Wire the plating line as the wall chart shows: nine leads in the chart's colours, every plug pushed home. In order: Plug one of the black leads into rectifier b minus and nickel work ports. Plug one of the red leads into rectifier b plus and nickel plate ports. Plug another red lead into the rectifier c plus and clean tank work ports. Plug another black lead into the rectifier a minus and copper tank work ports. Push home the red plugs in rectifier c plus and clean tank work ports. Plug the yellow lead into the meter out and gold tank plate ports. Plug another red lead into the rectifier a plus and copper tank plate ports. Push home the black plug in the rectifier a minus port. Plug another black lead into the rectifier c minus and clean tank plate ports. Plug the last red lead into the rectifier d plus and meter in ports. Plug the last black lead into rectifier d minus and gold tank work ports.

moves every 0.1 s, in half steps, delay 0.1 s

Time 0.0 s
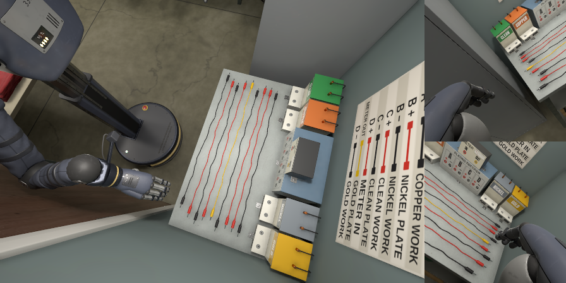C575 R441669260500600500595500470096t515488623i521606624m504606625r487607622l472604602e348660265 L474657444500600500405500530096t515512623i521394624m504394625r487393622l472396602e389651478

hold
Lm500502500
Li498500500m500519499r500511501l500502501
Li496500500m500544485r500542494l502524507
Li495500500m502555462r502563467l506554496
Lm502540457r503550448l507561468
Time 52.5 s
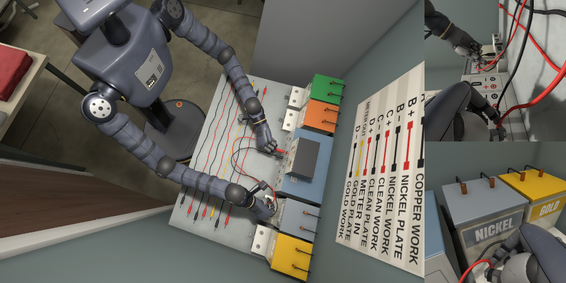C575 R551722239551582526544500410000t515538625i516556626m506543574r490541566l479539560e443705276 L561728299574556462532521593000t515463625i517446626m506457574r490460566l479461560e509712414

R500504500t501515495i502483494m500500497r500500497l500500498 L503500499t502476490i504524489l501500497
R498514499t502523490i504475489 L510500498m500500497r500500497
R498524499t503524490i505475489m500500497r500500497l501500497 L518500495m500500497r500500497l501499497
R498538499m500500497r500500497 L527500492500498500500m500500497
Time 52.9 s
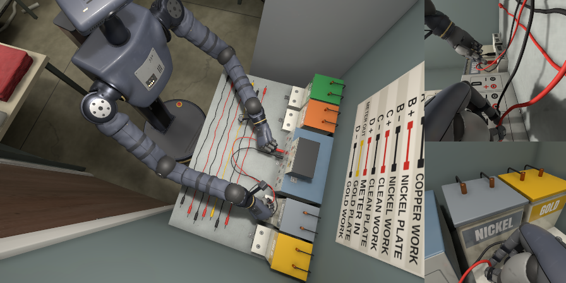C575 R551723239552581525544499410000t516539624i517554626m506543571r490541563l479539557e442706276 L562728299573556462532521592000t516462624i517447626m506457570r491460562l479461556e510711413

R501550498m500500497r500500497l501501498 L535500489m500500497r499500497l500500498
R501556498m500500497r500500497l500500498 L533502490m501500497r499500497l500500498
R503558499m500500497r500500497l500500498 L534502491
R507552503t501519492i504481491m500500497l500500498 L534504491m500500497r500499497l500499498
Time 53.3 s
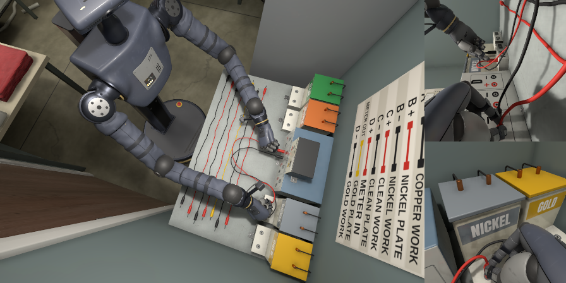C575 R550725238554581524544498410000t517543623i517550625m506543567r490540560l479540555e441707277 L563727298573557462532521593000t518463624i518447625m507457566r490460559l479460553e511709412

Rt500516493i503483492m500500497r500501498l500501498 L534504491
hold
R512550507503498508500t500518493i504481491m500501498l500501499 L534504493t500476490m500499498r500499499l500499499
Rt500519492i503479490r499501499l500501499
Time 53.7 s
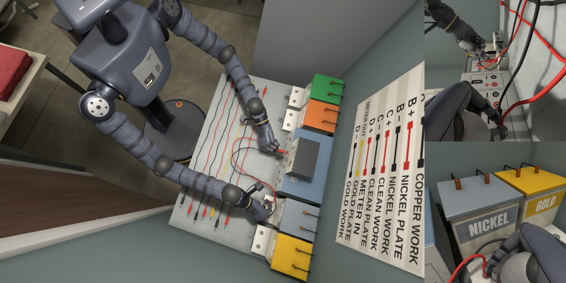C575 R550725238554581525544498410000t518542623i517551625m506544564r491541558l479541553e441707277 L563727298573557462532521593000t518463625i518448625m506456564r490459557l478459552e511709412

hold
Lm500499500r500499499
R515544506t499519491m500501499r500501499l500500499 L531506494
R513536506t498516493i503481491 L527506494
R515526506t498517493i504480491 L519506495
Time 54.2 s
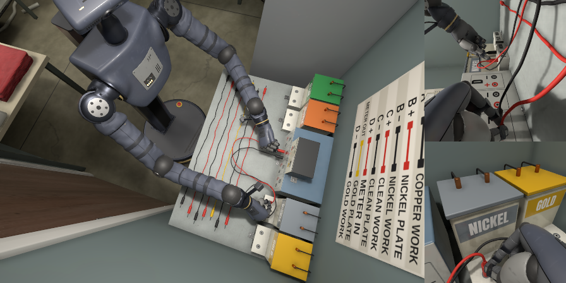C575 R549725238553581525545499410000t519543623i517552625m506545563r490542557l478542551e441707277 L563727298573557462532521593000t519464625i518448625m506455563r490458556l478458551e511709412

R515510506m500500501 L513504501i503521490
R509482504t500510496i501487494m500499503r500499502l500499501 L504498506t498483494i501513494m500501502r500500502l500501501
R499472502t500496500i500502499m500498507r500499504l501499503 L496490509t497497498i499499498m500500506r500502506l500501503
R485462495498500499500t500487501i499512500m500499508r500498508l501498507 L485474515t498507500i499489500m500503508l501503506
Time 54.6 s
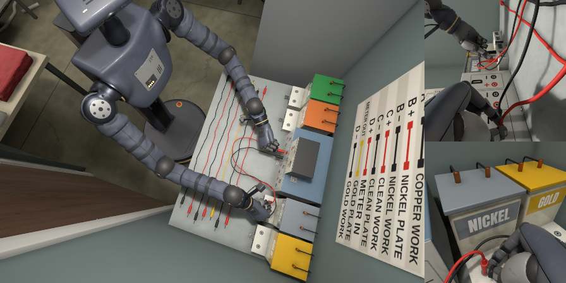C575 R550726238550582526545501411000t515543623i516552625m506545565r490542557l478541552e441707276 L563727299574557463531521593000t517463624i516447625m506455564r490458557l478459552e510711414

R470460489t500486501i499512500m500500504 L475460522t498510500i499488500m500501508r500501507l501502507
R458464482494498504500m500500502r500499505 L471458527502496501500t499510501
R460470481490494509500m500500502l500500502 L475462526502490501500r500500502
R469478486485492513500t500499500e482488472 L485474530502482501500t500501500i499499500m500500502r500500502
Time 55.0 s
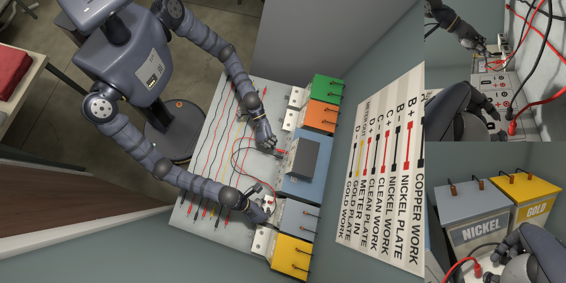C575 R543718235549584524546498411010t515529624i516564625m506544571r490540565l479539558e437707272 L558719304575557465529520594011t515472624i515435625m506457573r490459565l479461559e508712417

R476484494481490518500m500500502r500500501 L493480536504478502500m500500501
R479486497478488521500m500500502 L498484540504476502500
R482488501478488521500 L499486541504474502500
R484490502476486520500 L500488539504472502500
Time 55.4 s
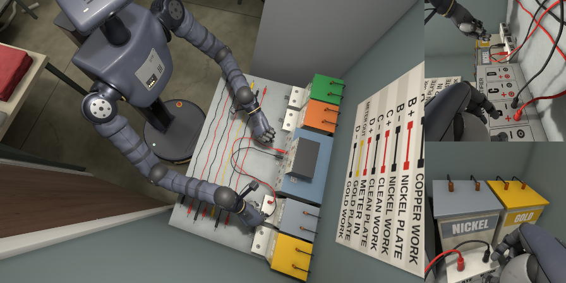C575 R537715234535592514553492416011t515528624i516565625m506544574r490540566l478539559e435704268 L557715312579558478513519597012t515472624i515434625m506457574r490460566l479461559e503717418

R483492499475486522500 L500488539504472502500
R483492499475488522500 L500488539504474502500
R482490501478488521500 L500486539504474502500
R482492501478488521500 L500486539504474502500
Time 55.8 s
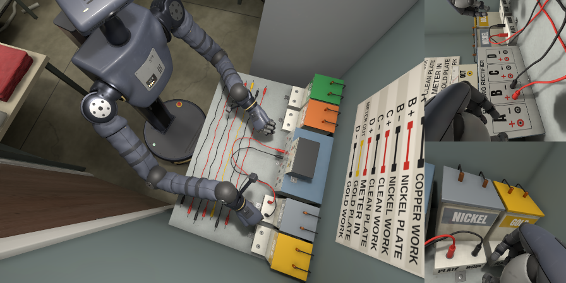C575 R533713233520598499563487423011t515528624i516565625m506544574r490540566l478539559e434701265 L557712321580559496493516598012t515472624i515434625m506457574r490460566l479461559e499720416

R480492500476488520500 L498488539504474502500
R480492500475486522500 L501488538504474502500
R480492500475488522500 L503488538504474502500
R482494501478488521500 L500488539504472502500
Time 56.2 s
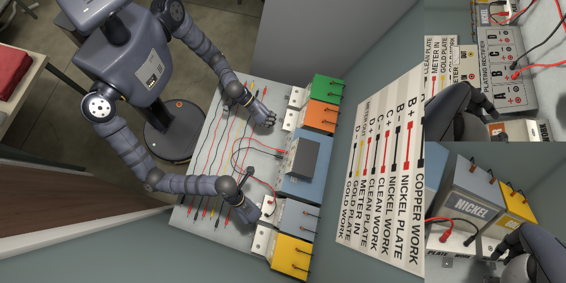C575 R528711232505598482572484433011t515528624i516565625m506544574r490540566l478539559e433699262 L557709331579561513474514596012t515472624i515434625m506457574r490460566l479461559e496722414

R482498501478488521500 L499492541504472502500
R479504497476488520500 L500500544505472502500
R476512494476488520500 L502512546505468502500e495502498
R475524493478488521500 L503524549505466502500e499500506
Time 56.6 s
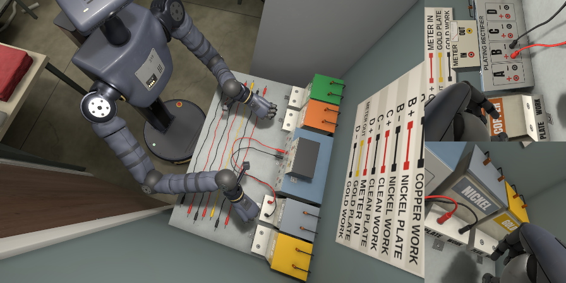C575 R523711231493593464580484442011t515528624i516565625m506544574r490540566l478539559e431698260 L557709341573561531454511588012t515472624i515434625m506457574r490460566l479461559e494722412

R475532491478488521500 L505534554505464502500e500502511
R474536491478488521500 L506538557505462502500
R474536489478488521500 L504540556505462502500
R473538488478488521500 L504542556505464504500
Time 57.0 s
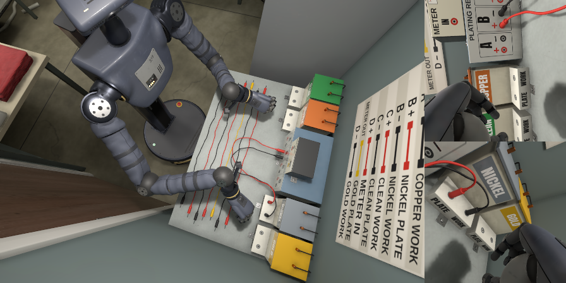C575 R517718229482584448587488452011t515528624i516565625m506544574r490540566l478539559e426699258 L558716354560561551432507573012t515472624i515434625m506457574r490460566l479461559e492724414

R472538490476488520500 L505540559505464504500
R472538490477488518500 L505540559505462502500
R472538490479488519500 L504540556505462502500
R474534489481490518500 L504538552505466502500
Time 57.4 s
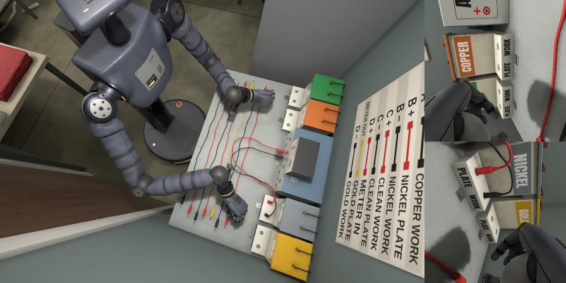C575 R511726226477570433592494462011t515528624i516565625m506544574r490540566l478539559e420701257 L558725367542560568414503551012t515472624i515434625m506457574r490460566l479461559e489726415

R480530491482490516500e482498492 L504532545504472502500
R485522494486494511500 L503522532504480502500
R491512496493496506500 L503512519502488501500
L503506508500494500500
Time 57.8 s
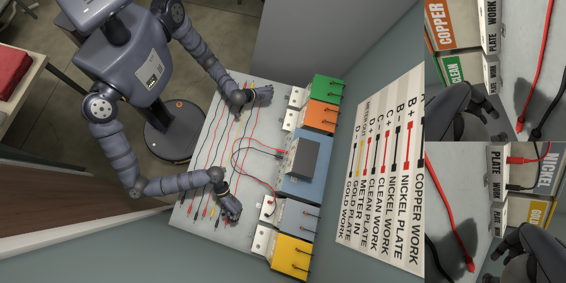C575 R507731223474559424595500468011t515528624i516565625m506544574r490540566l478539559e417701256 L558731376528559576406500534012t515472624i515434625m506457574r490460566l479461559e488726415

R498500499 L501502503
R500500500500500500500
hold
hold
Re501520518
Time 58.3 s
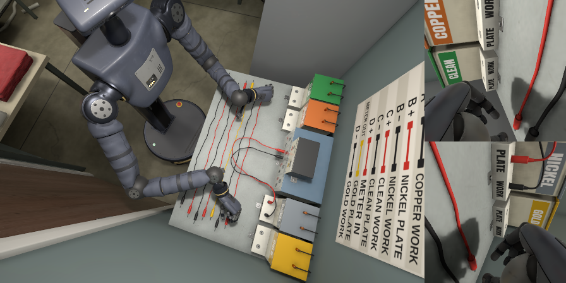C575 R506731223474559423595500468011t515528624i516565625m506544574r490540566l478539559e416701256 L558731376526559577405500532012t515472624i515434625m506457574r490460566l479461559e488726415

Re499542537
Re500552546
Re503550549
Re507548553
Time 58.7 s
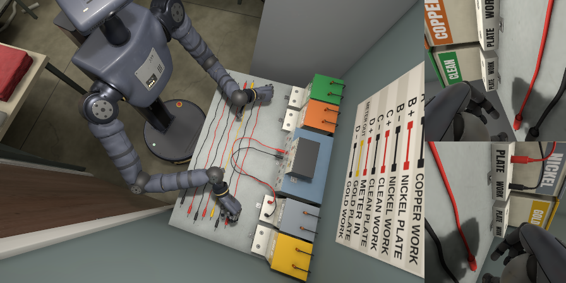C575 R506731223474559423595500468011t515528624i516565625m506544574r490540566l478539559e416710265 L558732376526559577405500533012t515472624i515434625m506457574r490460566l479461559e488726415

Re510544557
R499500502e513542560
Re518538564
Re521534568
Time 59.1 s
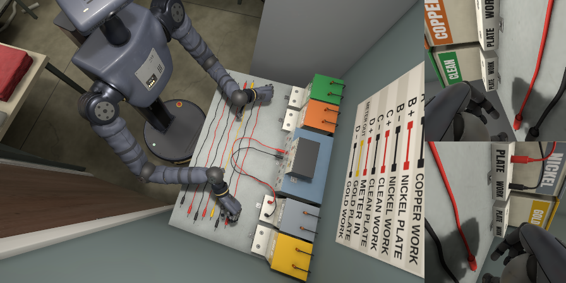C575 R506731223474559423595500468011t515528624i516565625m506544574r490540566l478539559e418717274 L558731376526559577405500533012t515472624i515434625m506457574r490460566l479461559e488726415

Re520526559
hold
R500500500
hold
